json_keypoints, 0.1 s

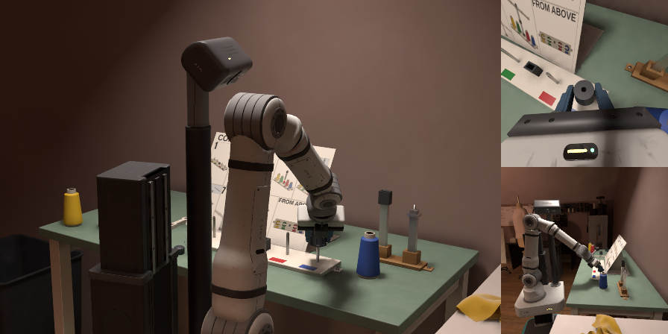R 99 511 78, -19 66 -73, 96 28 0, 39. Base. Camera 458 -1154 655, -30 93 -23, 95 31 1
{"arm": {"points": [122.0, 432.3, 165.4, 70.6, 502.7, 77.7, 127.7, 519.4, 77.8]}, "base": [0.0, 0.0, 0.000]}

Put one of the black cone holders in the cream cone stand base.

{"arm": {"points": [122.2, 432.5, 145.2, 75.4, 504.2, 57.6, 122.9, 518.1, 57.6]}, "base": [0.1, 0.0, 0.000]}
